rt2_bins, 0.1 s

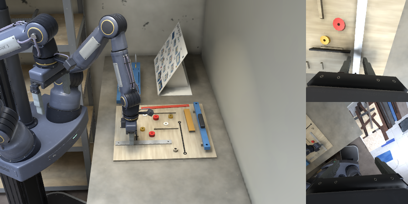R 381 -231 520, 0 0 -100, 0 -100 0, 110. L 381 210 36, 0 0 -100, 49 -87 0, 36. Base. Camera 1055 -919 1138, -37 74 -56, 89 45 0

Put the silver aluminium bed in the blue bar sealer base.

0 128 128 128 128 128 128 0 128 128 125 128 128 128 171 128 128 128
